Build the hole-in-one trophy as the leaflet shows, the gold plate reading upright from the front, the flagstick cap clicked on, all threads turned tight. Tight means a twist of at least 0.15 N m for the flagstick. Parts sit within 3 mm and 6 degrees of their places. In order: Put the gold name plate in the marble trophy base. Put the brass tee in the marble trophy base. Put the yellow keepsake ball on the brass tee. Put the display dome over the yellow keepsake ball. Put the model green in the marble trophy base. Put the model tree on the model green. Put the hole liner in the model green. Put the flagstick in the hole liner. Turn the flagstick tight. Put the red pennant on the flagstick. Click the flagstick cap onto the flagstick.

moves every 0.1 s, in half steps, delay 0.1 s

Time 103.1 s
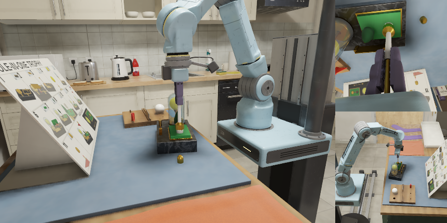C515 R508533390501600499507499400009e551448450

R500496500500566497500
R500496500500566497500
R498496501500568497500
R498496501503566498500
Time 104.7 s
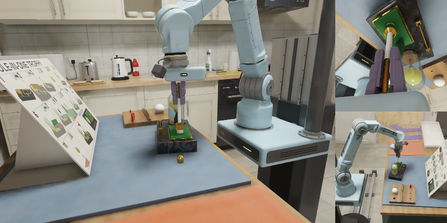C515 R506533391502600496407503537009e559446443

R502498499500564497500
R502496499500558497500
R502496499500546497500
R500496500499526498500
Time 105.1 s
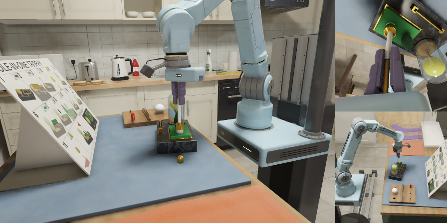C515 R507533392501600497431503572009e561446441

hold
hold
R500496497499500498510
R500496497499500498508
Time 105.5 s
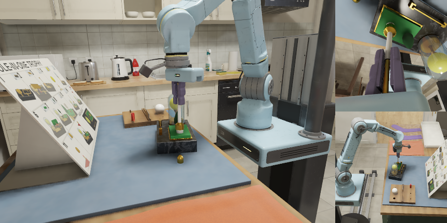C515 R506533392501600497434503575017e561446441

hold
R502500499499498498500
R502500499499492498500
R500502500500472500500
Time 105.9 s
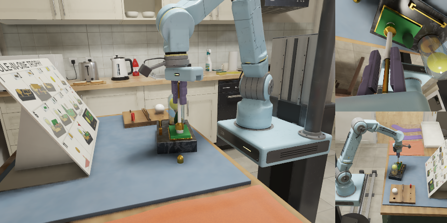C515 R506533392502600496432504573017e561446441

R497502500500446500500
R496502498500420500500
R496502498500400500500
R498500497500392500500
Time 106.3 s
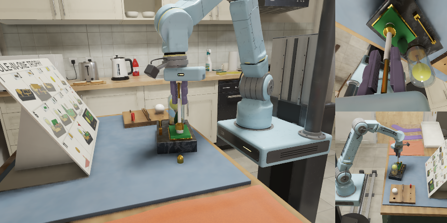C515 R506533391503600497403503526017e558447442

R498500494500390500500
R500500493498388501500
R502502493500390503500
R505500496500388503500
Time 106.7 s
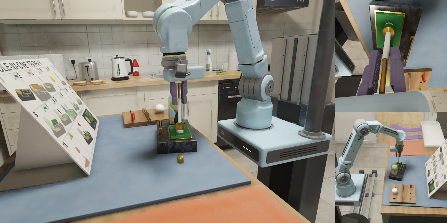C515 R506533390503600499416502445017e555448444

R505500496500390500500
R505500496500388500500
R508500497498390501500e486502518
R507500500498388501500e486502521
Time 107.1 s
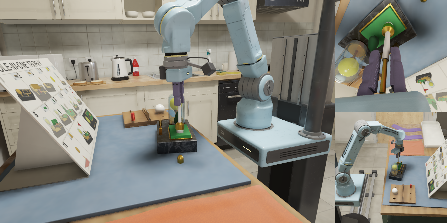C515 R507533389502600500494500400017e552448447

R506500501498388501500
R506500501498390501500
R507500502498390501500
R506500505498388501500
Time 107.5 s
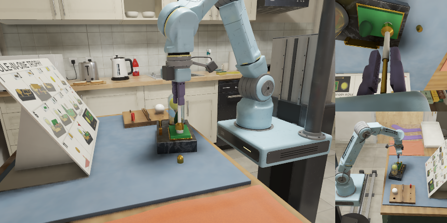C515 R509533390500600500570500429017e549448451

R504500505498390501500
R503500508498392501500
R502500506498394501500
R500500507498394501500e478506524
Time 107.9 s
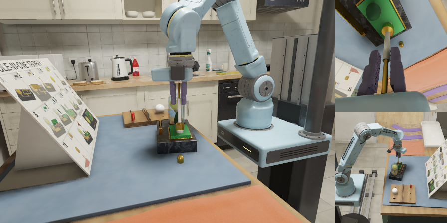C515 R509533391500600499600500492017e547448455

R499500506500394500500
R498500507500396500500
R498500504498394501500
R495500506498394501500
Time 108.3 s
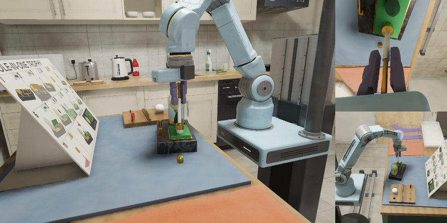C515 R509533392500600499575501566017e542450460

R494500505500394500500
R494502502500396500500
R494502502500394500500
R496500501500394500500e467520520
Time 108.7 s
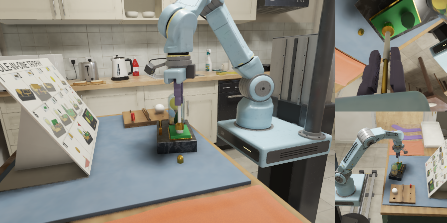C515 R507533393501600499495501600017e536453464

R494500499500396500500e457526523
R495500496498406501500e454532522
R496500495498424501500
R499500496500452500500
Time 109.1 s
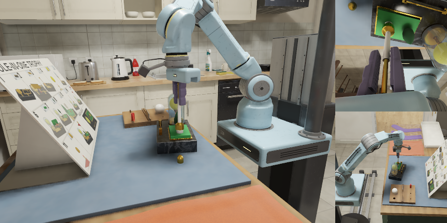C515 R507533392500600499440501580017e528459468

R500500497500480500500
R502500499500496500500
hold
R500500500
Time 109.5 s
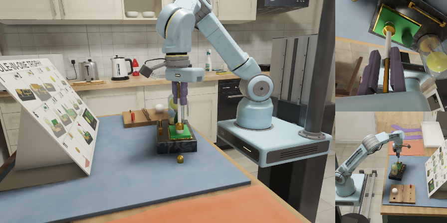C515 R507533392500600499433501574017e527459468

R500500500500500500483
hold
hold
hold
hold
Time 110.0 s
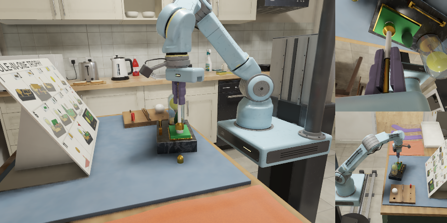C515 R507533392500600499433501574009e527459468

hold
R500500500500512500500
R500500500500534500500
R501500502500552500500
